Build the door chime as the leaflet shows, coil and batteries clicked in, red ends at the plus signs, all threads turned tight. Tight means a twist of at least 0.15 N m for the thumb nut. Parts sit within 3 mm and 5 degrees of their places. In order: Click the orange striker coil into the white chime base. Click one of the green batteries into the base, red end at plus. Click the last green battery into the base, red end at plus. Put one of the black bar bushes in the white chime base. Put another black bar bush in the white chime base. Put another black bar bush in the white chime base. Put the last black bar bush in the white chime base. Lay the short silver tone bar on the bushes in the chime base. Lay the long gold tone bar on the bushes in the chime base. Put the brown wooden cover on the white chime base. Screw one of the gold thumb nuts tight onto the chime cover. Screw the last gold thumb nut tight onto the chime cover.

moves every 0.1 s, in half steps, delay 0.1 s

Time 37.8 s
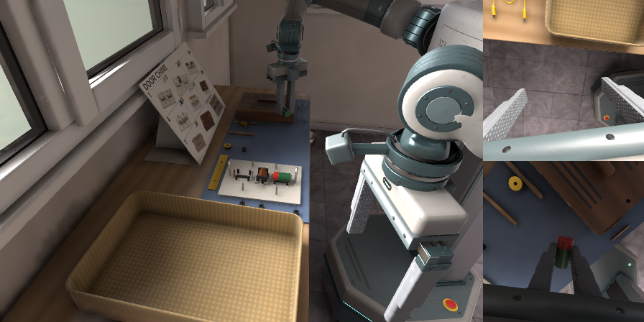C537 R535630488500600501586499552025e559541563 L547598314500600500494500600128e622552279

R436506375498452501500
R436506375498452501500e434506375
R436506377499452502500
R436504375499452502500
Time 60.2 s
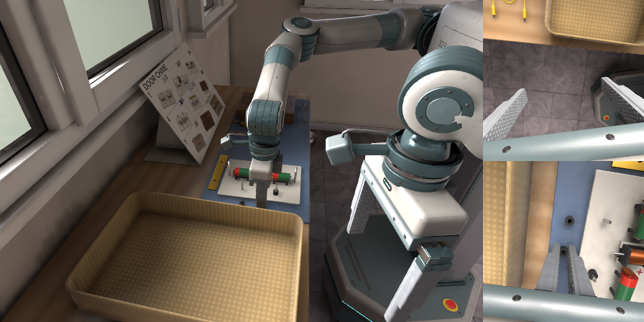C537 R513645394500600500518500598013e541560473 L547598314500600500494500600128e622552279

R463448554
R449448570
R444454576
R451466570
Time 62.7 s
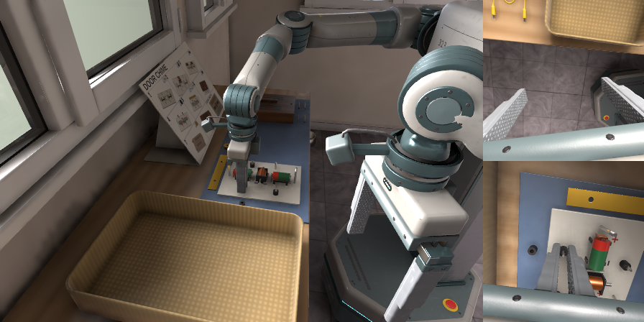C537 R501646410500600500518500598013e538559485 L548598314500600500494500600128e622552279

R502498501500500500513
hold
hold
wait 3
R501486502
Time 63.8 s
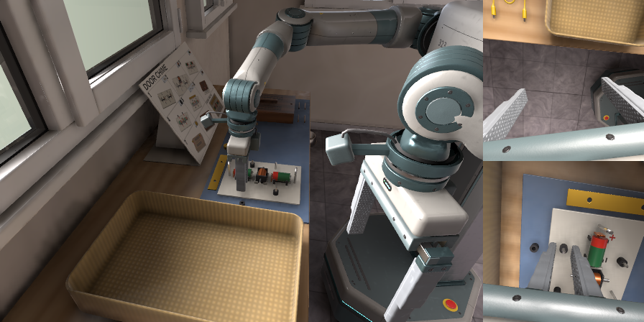C537 R501638410500600500518500598026e539556485 L547598314500600500494500600128e622552279

R503450489500470500500
R501470481500460500500
R500486479500454500497
R500498477500452500500
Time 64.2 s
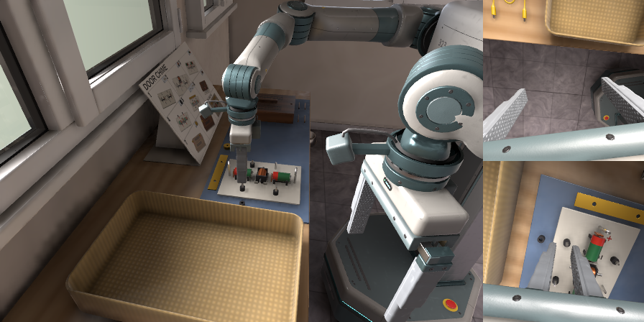C537 R501633407500600500499500600023e539553483 L548598314500600500494500600128e622552279

R502506479500452500500
R500508479500452500500
R500510479500452500500
R500512477498452501500
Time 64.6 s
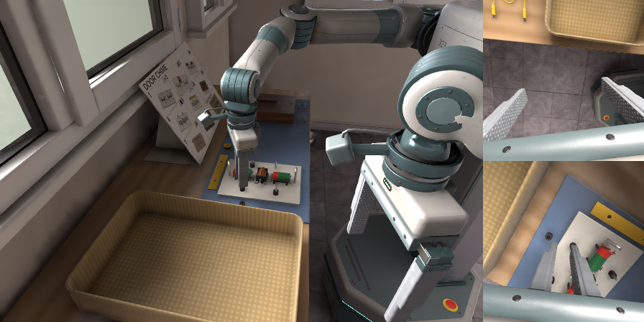C537 R501635404500600500472500596023e540555479 L547598314500600500494500600128e622552279

R500512477499452502500
R500512479499452502500
R502512479500452500500
R502514479500452500500
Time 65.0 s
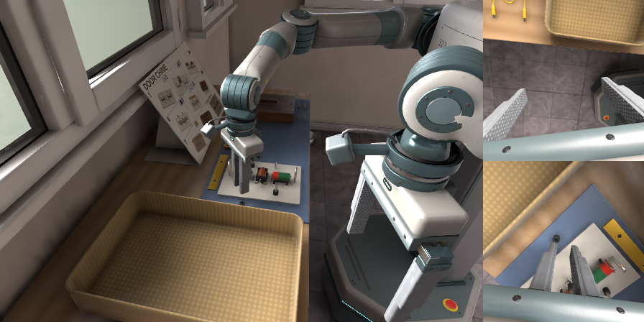C537 R501637400500600500447500585023e541558475 L547598314500600500494500600128e622552279

R500518479500454500500
R501524483500462500500
R501526489500472500500
R503520495
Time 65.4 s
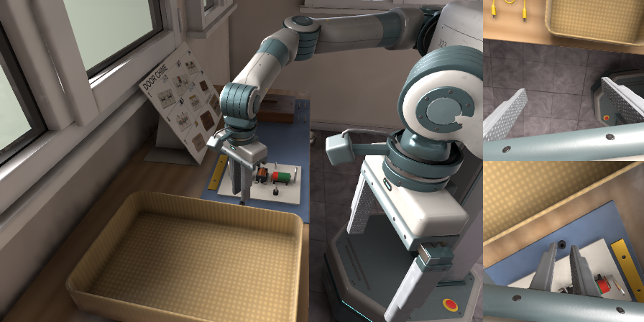C537 R500641397500600500430500571023e542561470 L548598314500600500494500600128e622552279

hold
hold
R502498501
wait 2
R502508501
R502520501
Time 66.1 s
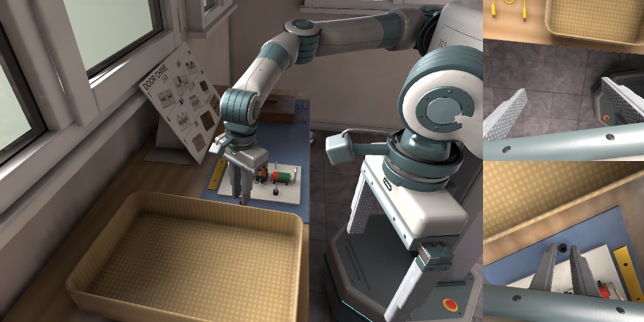C537 R500642396500600500428500569023e542562470 L547598314500600500494500600128e622552279

R503530503
R503532503
R503522503
hold
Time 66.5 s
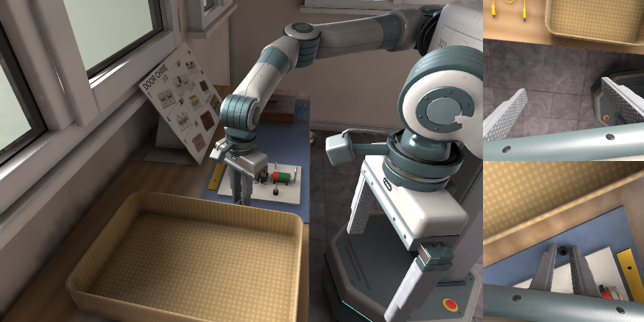C537 R501648396501600500428500569023e542565469 L547598314500600500494500600128e622552279

hold
R502498501499498502477
R501498502
hold
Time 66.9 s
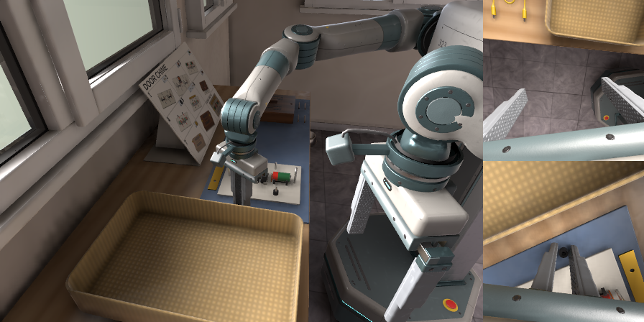C537 R501648396500600500427500569014e542565470 L548598314500600500494500600128e622552279

R501498502500500500500
R502498501
hold
hold
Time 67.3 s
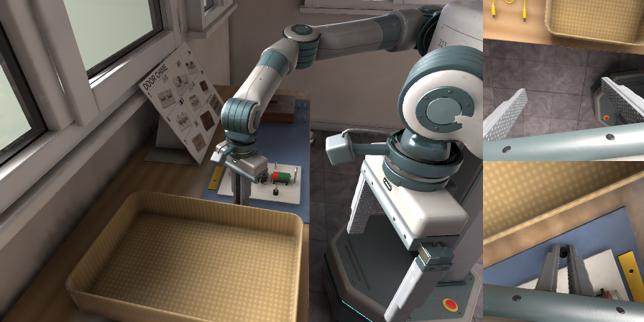C537 R500648396500600500427500568014e542565469 L547598314500600500494500600128e622552279

hold
R503486503
R503472503
R505444509
R513424517
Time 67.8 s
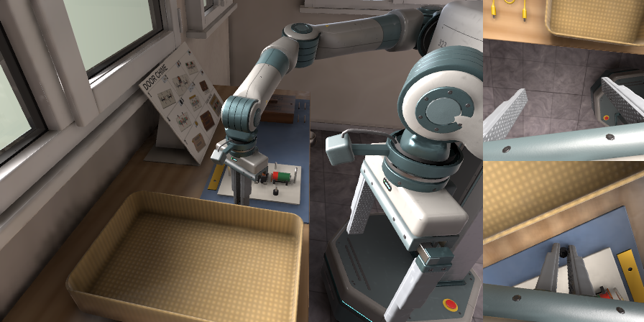C537 R501645396500600500427500569014e542563470 L547598314500600500494500600128e622552279

R531428545
R555448576
R570472603
R580484615
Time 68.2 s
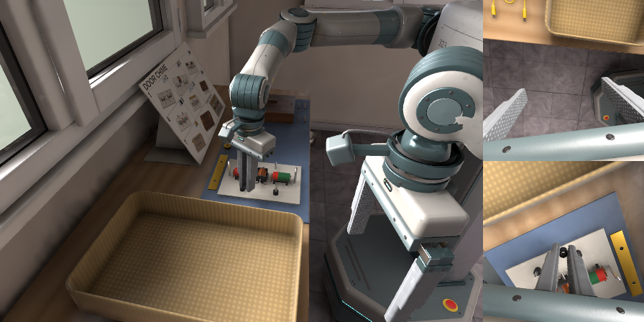C537 R507635405498600500427499568014e539555485 L548598314500600500494500600128e622552279

R583492618
R582494616
R578498609e504480609
R569500599
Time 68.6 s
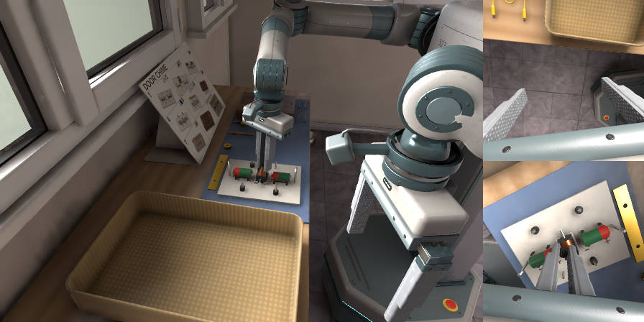C537 R520634424499600500427499568014e538551506 L548598314500600500494500600128e622552279

R552510573
R531518545
R517518522
hold
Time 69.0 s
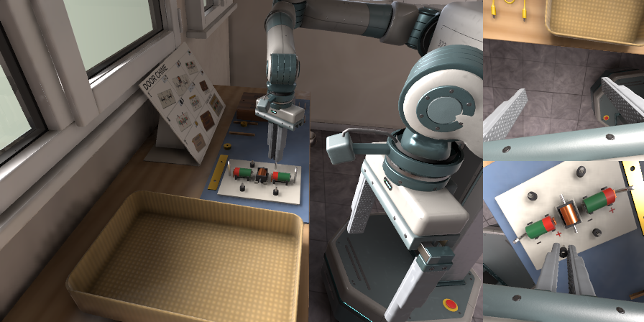C537 R526637433500600500427500569014e539550515 L547598314500600500494500600128e622552279

hold
hold
hold
R501502504
R501504504
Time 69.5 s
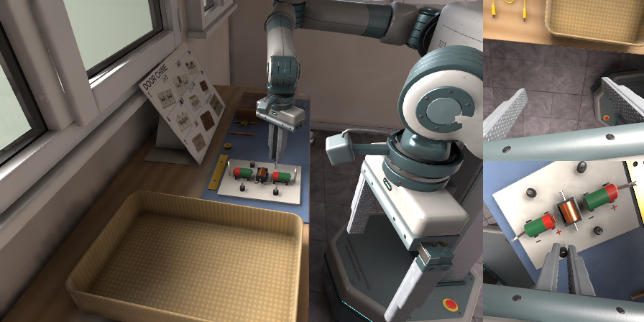C537 R526637433500600500427500569014e539551515 L548598314500600500494500600128e622552279

R501506504
R503508503
R503510503
R502514501
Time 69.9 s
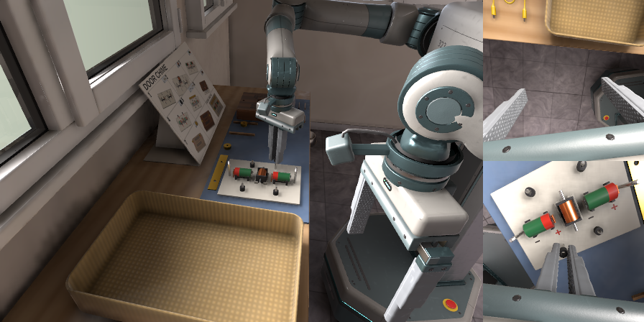C537 R526639433500600500427500569014e539552516 L547598314500600500494500600128e622552279

R501520502
R501528502
R502532501
R502532501
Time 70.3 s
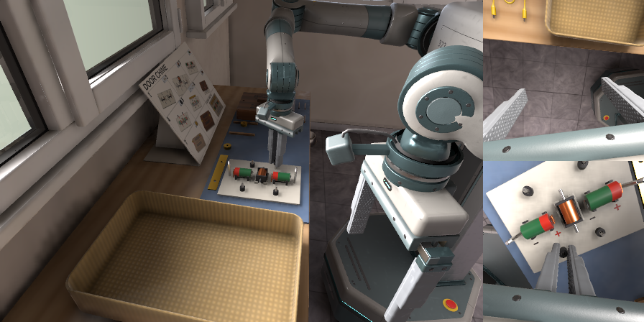C537 R526643433500600500427500569014e538554515 L547598314500600500494500600128e622552279

R502524501
hold
hold
hold
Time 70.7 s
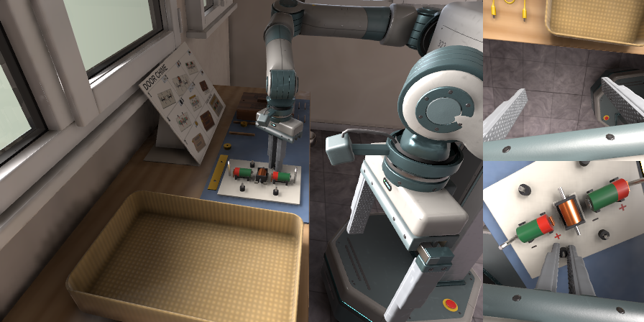C537 R526646433500600500427500569014e538556515 L548598314500600500494500600128e622552279

R501498502500500500512
hold
hold
R502498501
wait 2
R502486501
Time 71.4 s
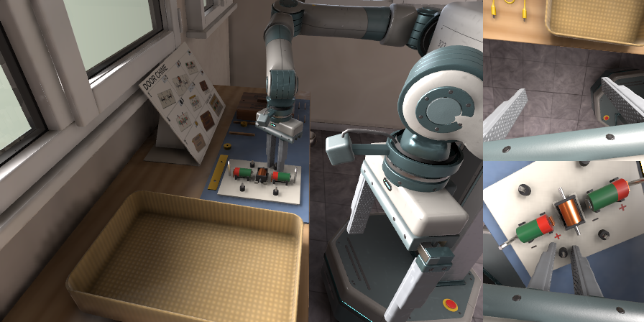C537 R526646433500600500427500569026e538556515 L548598314500600500494500600128e622552279

R501470502
R502440506
R502418516500504500500
R505420548500512500500
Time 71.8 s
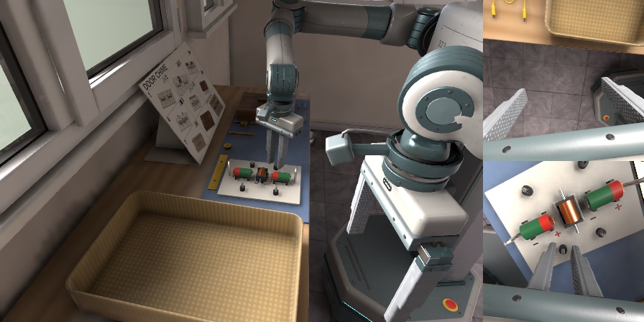C537 R526639434500600500427500569026e539552516 L547598314500600500494500600128e622552279

R508438587500520500500
R508464618500526500500e528472608
R509482637500530500504
R511492642499532498500
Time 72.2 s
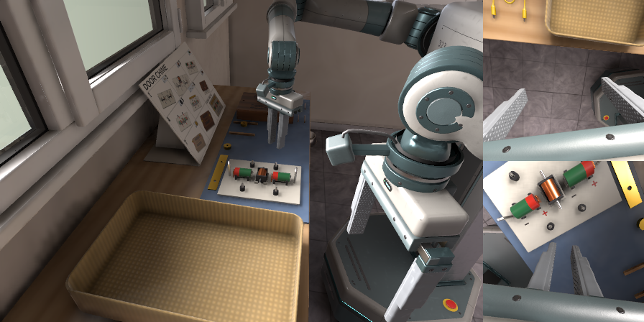C537 R527631450499600500437500577030e543546532 L547598314500600500494500600128e622552279

R511496642499534498500
R511496642500534500500
R511498644502534499500e564498623
R511498644502532499500
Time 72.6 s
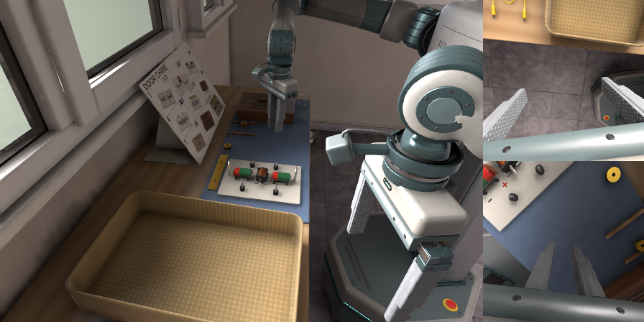C537 R529630476499600500455500589030e552547554 L547598314500600500494500600128e622552279

R510498645502532499500
R509498643500532500500
R510498645500534500500
R511498644500534500500e593510601
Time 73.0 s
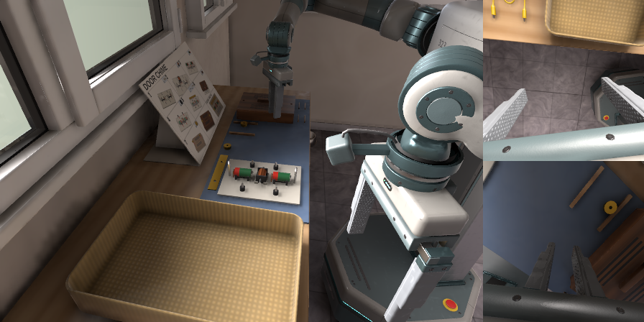C537 R530630496499600499469500595030e565548573 L548598314500600500494500600128e622552279

R511498644502534499500e592510590
R511498642502532499500e594510584
R511498642502532499500e597514579
R511498642502532499500e594516569
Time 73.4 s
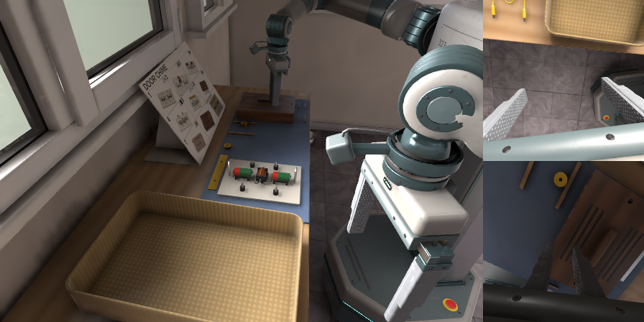C537 R531630519500600500487500599030e581550587 L548598314500600500494500600128e622552279

R511498644500532500500e594516561
R509498643500532500500
R510500640500532500500
R509510628502530499500
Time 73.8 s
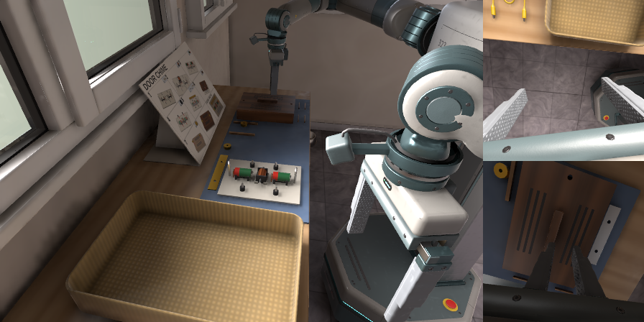C537 R532630542500600499506501600030e597553597 L548598314500600500494500600128e622552279

R509522612502526499500
R507532577502518499500
R504532543
R502524516
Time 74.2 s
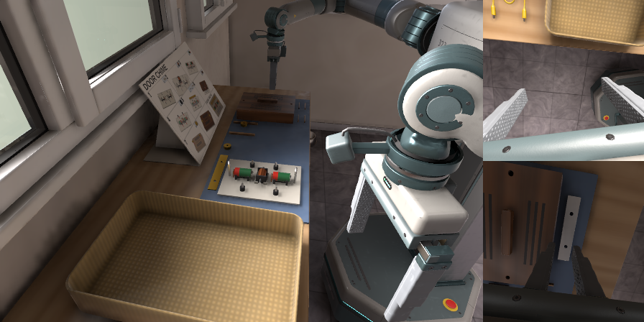C537 R533634557500600499517501598030e605556601 L548597314500600500494500600128e622552279

hold
R502504501
hold
hold
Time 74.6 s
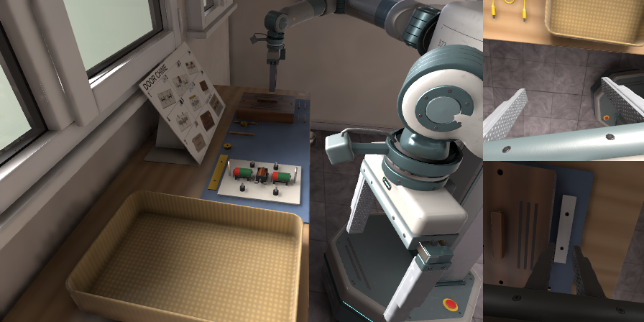C537 R534636557500600500518500598030e605557601 L547598314500600500494500600128e622552279

hold
hold
R501498498
hold
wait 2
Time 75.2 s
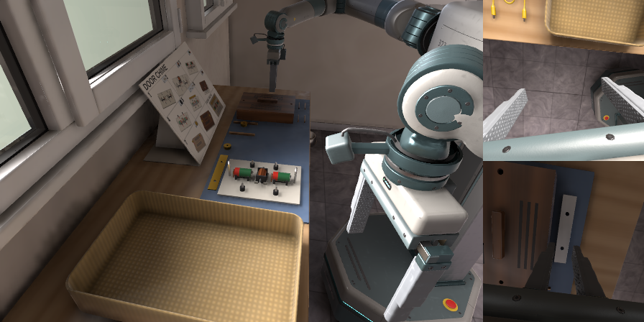C537 R534636557500600500518500598030e605557601 L547597314500600500494500600128e622552279

hold
R501506498
R501516498
R501536498
R500554500
R502562499
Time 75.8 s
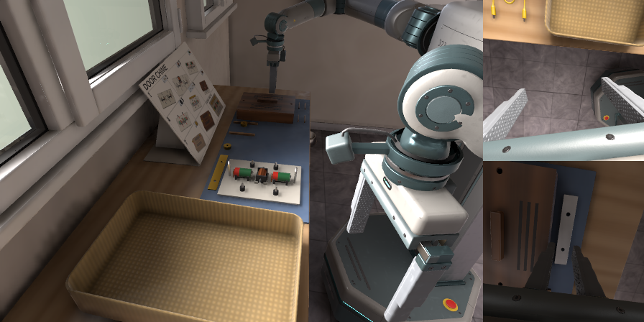C537 R533640557500600500518500598030e604558601 L548597314500600500494500600128e622552279

R500556500
R502538499
hold
hold
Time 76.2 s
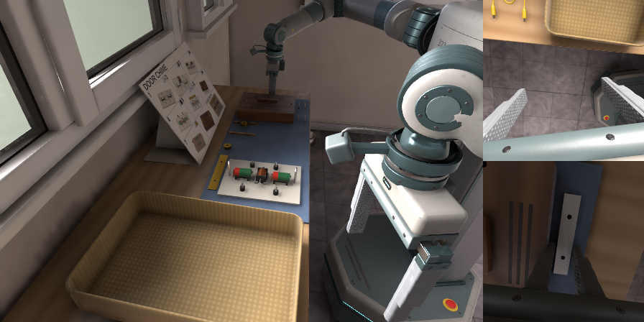C537 R533648557500600500518500598030e603560601 L547597314500600500494500600128e622552279

R502500501501500502470
hold
hold
hold
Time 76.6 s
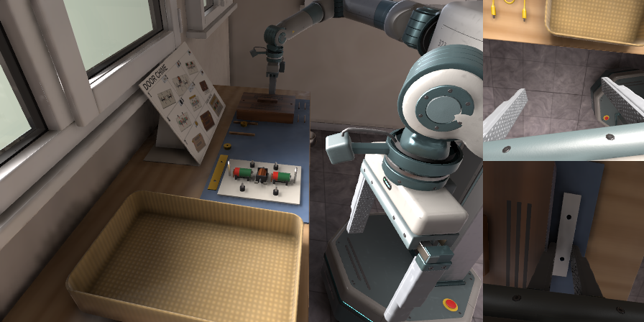C537 R533649557500600500518500598026e603560601 L547598314500600500494500600128e622552279

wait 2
R502486499e498492499
R502468499e500488500
R500436500e504480501
R501408498e506472500
R500386485e499470498 Le498502501
